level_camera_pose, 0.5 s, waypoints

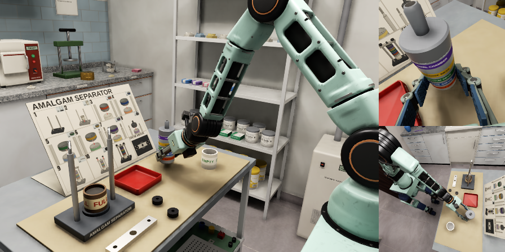R -58 441 933, -41 64 65, 84 0 54, 57. Base. Camera 502, 1 33 94, 100 -4 0
R485610483459564565584500554057 B500500500

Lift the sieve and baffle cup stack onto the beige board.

R486614485459564565585500553049
